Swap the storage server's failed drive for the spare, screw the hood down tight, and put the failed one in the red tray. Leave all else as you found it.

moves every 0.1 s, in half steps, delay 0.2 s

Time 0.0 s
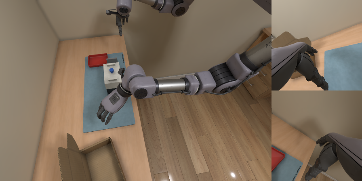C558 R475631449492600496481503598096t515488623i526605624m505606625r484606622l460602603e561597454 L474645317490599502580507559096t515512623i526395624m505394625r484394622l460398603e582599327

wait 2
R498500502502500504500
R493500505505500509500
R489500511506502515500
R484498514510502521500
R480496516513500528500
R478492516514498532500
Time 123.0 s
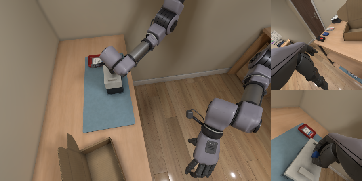C558 R467648378500600499488501599017t513531624i522563626m505562625r488543555l472540550e534590402 L557645268491599494522507597096t515512623i526395624m505394625r484394622l460398603e632599346

hold
Rt503514496i499490497m500495498
hold
hold
R499498499500496500500t501508498i500495499m500498499
R499498499500486500500t500501500i500499500m500499500
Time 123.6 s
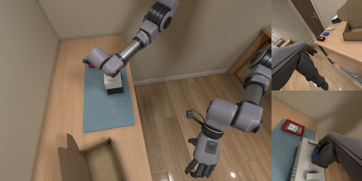C558 R467648378500600500521500598017t515530624i522563626m505562625r488543555l472540550e527583398 L557645268491599495522507597096t515512623i526395624m505394625r484394622l460398603e632599346

R499500499500460500500t500499500i500501500m500501500
R499500499500434500500
R500500500500408500500t500499500i500500499m500501500
R501500499500390500500t500499500i500501500
R503502500500382500500t500496500i500504500m500503500
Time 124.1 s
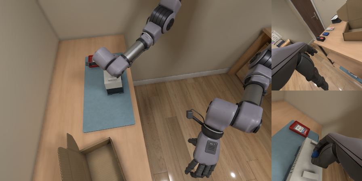C558 R467648378501600500495500600021t515529625i522565626m505564626r488543555l472540550e532588401 L557645268491599495522507597096t515512623i526395624m505394625r484394622l460398603e632599346

R503502500500378500500m500504499
R501502501499380501500
R503500503499380501500t500499500m500501500r500498504l500498504
R503502503499378501500i500500499r500497506l500499504
R501500501499378501500t500501500i500499499r500498508l500499506
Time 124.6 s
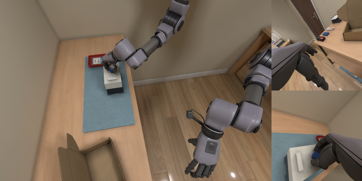C558 R467648378501600501412501548028t515525625i522569626m505568625r488543555l472540550e550601420 L557645268491599495522507597096t515512623i526395624m505394625r484394622l460398603e632599346

R499500501499380501500l500499505
R499500501499378499500r500500505l500499504
R499500501499382499500l500499503
R499500501499380499500
R500502503497382497500
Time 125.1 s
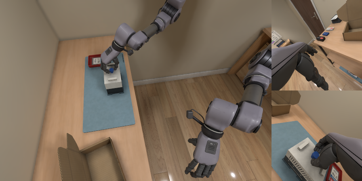C558 R467648378499600502416500446027t515526625i522568625m505568626r489540564l473538558e547602446 L557645268491599495522507597096t515512623i526395624m505394625r484394622l460398603e632599346

R499500501499380496500
R499498501499380496500
R499498499499378496500
R497498500499382496500
R499498499500380497500
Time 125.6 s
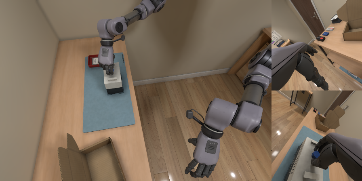C558 R467648379498600501507501400027t515526625i522568625m505568626r489540566l473538559e525592453 L557645268491599495522507597096t515512623i526395624m505394625r484394622l460398603e632599346

R500496497500380497500
R500496497502378496500
R501498499503382497500
R503496497503378497500
R504496499504380499500i500499500
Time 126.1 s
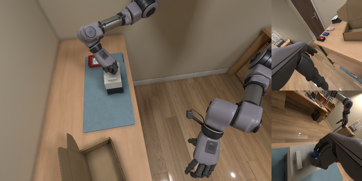C558 R466649379498600499590501456027t515526625i522569625m505568626r489540566l473538559e512583423 L557645268491599494522507597096t515512623i526395624m505394625r484394622l460398603e632599346

R504494496504384499500
R504496499504426499500
hold
hold
hold
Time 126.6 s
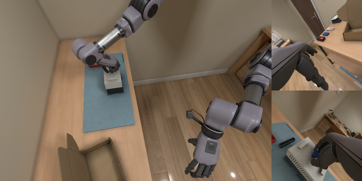C558 R467648378500600498588501548027t515526625i522568625m505568626r489540566l473538559e511569396 L557645268491599494522507597096t515512623i526395624m505394625r484394622l460398603e632599346

hold
hold
Rt500504500i500497500m500496500
Rt500506500i500495500m500494500
R500500500500502500500
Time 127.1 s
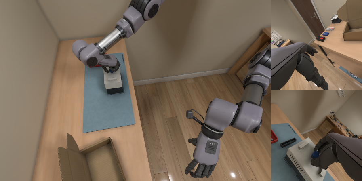C558 R467648378500600499587500549027t515526625i522568625m505568626r489540566l473538559e511569396 L557645268491599495522507597096t515512623i526395624m505394625r484394622l460398603e632599346

Rt500505500i500499500m500494500
R500500500500504500500t500505498i500498499m500497498
R500500500500508500500t501512496i500494498m500494497r500501498l500500498
R500500500500522500500t502519493i499490497m500491495r500500497
R500500500500542500500t502520493i499490497m500490496l500500497
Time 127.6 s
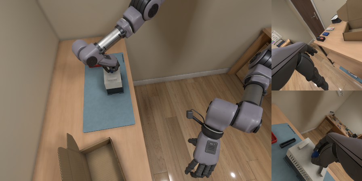C558 R467648378500600500588500547019t515530625i522565625m505564626r489540566l473538559e511569396 L557645268491599495522507597096t515512623i526395624m505394625r484394622l460398603e632599346

R500500500500574500500r500500497
R500500500500604500500r500500497l500500498
R500500503497618500500l500500498
R501500501497622500500r500500497l500500498
R501500501497622500500
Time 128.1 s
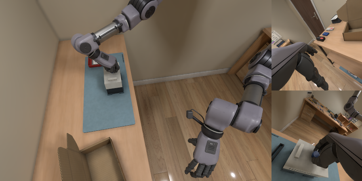C558 R467648378499600501599501489017t515532624i522564625m505563625r489540561l473538556e510575407 L557645268491599495522507597096t515512623i526395624m505394625r484394622l460398603e632599346

R500500500497622500500r500501497l500501498
R500500500497624500500
R501500499497626500500
R501500499499624501500t503519494r500501498l500501498
R501500499497624503500
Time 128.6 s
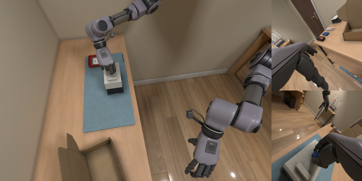C558 R467648379500600501536501407017t514532624i522564625m505563625r488541557l473539553e518589444 L557645268491599495522507597096t515512623i526395624m505394625r484394622l460398603e632599346

R500500497497622503500
R500500497500624503500
R499500499500624503500
R499500499501624504500
R499500499503622503500
